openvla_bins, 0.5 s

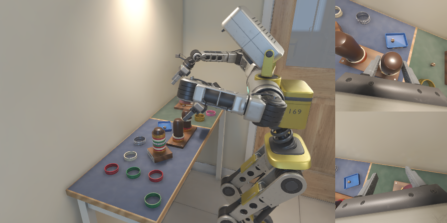R 38 -198 1517, -64 68 35, 5 -42 91, 76. L 101 24 1265, -62 62 48, 26 -41 87, 58. Base. Camera 640, -3 -91 -41

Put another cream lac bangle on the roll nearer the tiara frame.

128 128 128 128 128 128 176 129 154 140 127 128 127 176 128 128 128
